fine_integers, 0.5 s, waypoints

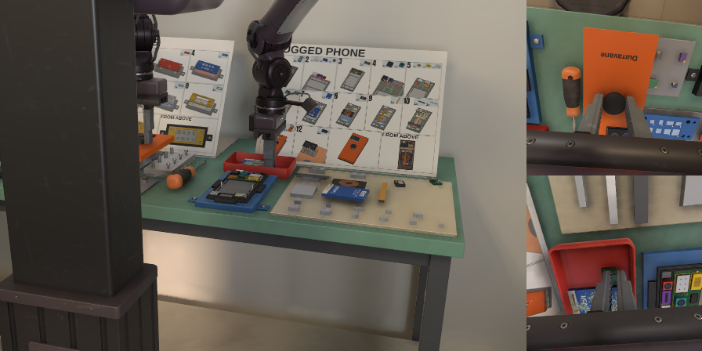R 560 -82 872, -1 0 -100, -100 1 1, 6. L 411 159 952, 0 0 -100, 0 100 0, 28. Base. Camera -723 -377 1283, 92 22 -31, 24 -97 2
56011,-8234,87202,22116,-22240,-31,621,41147,15885,95243,-10,31378,-6,2810,0,0,0

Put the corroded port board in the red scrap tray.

56011,-8234,87802,22145,-22287,-31,2121,41146,15831,95274,-21,31433,-20,12,-47,10,-6
